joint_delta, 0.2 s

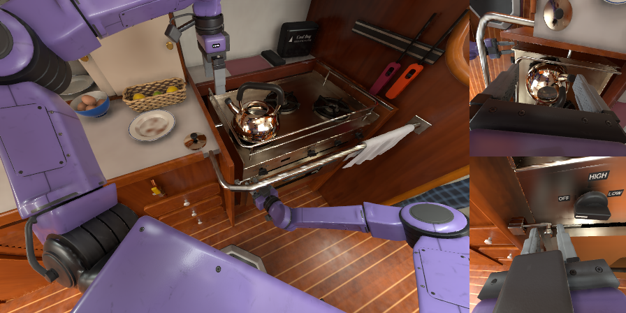R joints 80 21 48 106 152 -50 140, 442 80 781, 55 76 -35, 81 -59 0, 32. L joints 146 38 48 81 -10 -118 24, 522 261 1180, 0 0 -100, 72 70 0, 94. Torso joints 730. Camera 118 29 1436, 54 22 -81, 38 -92 0

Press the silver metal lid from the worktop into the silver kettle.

R514540483553491482496500 L437537602501472437234500
